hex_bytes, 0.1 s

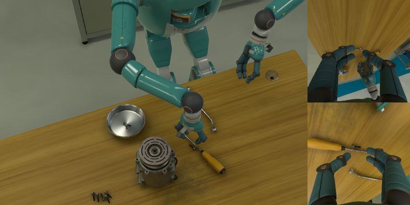R 67 1659 943, 0 100 0, -81 -1 58, 37, tips 0 -28 145, 12 26 146, -12 26 146. L 279 1569 1147, -23 88 -42, 46 -28 -84, 18, tips 0 18 145, 12 -17 147, -12 -17 147. Camera 1729, -4 83 55, 100 4 0

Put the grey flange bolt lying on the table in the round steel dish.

8207D387C800800800B198008008008008008008008008007FF800800800800800DB5800800800800800800800800800
